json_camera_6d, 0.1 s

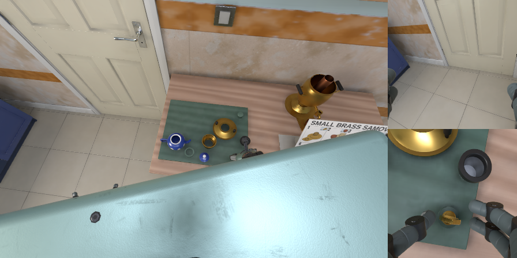R 228 119 808, 10 1 100, 98 -19 -9, 39, tips 0 -28 145, 12 27 146, -12 27 146. L -409 265 718, -40 -57 71, 91 -15 39, 126, tips 0 75 145, 12 -74 147, -12 -74 147. Base. Camera 867, 0 -41 -91
{"right": {"position": [0.228, 0.119, 0.808], "rotation": [-0.189, -0.981, 0.029, 0.977, -0.191, -0.092], "gripper": 0.039, "thumb": [0.000, -0.028, 0.145], "index": [0.012, 0.027, 0.146], "middle": [-0.012, 0.027, 0.146]}, "left": {"position": [-0.409, 0.265, 0.718], "rotation": [0.121, -0.805, -0.580, 0.908, -0.146, 0.392], "gripper": 0.126, "thumb": [0.000, 0.075, 0.145], "index": [0.012, -0.074, 0.147], "middle": [-0.012, -0.074, 0.147]}, "base": [0.000, 0.000, 0.000]}

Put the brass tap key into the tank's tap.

{"right": {"position": [0.228, 0.125, 0.820], "rotation": [-0.190, -0.981, 0.029, 0.977, -0.192, -0.091], "gripper": 0.038, "thumb": [0.000, -0.028, 0.146], "index": [0.012, 0.027, 0.146], "middle": [-0.012, 0.027, 0.146]}, "left": {"position": [-0.409, 0.265, 0.718], "rotation": [0.122, -0.806, -0.580, 0.908, -0.145, 0.393], "gripper": 0.126, "thumb": [0.000, 0.075, 0.145], "index": [0.012, -0.074, 0.147], "middle": [-0.012, -0.074, 0.147]}, "base": [0.000, 0.000, 0.000]}
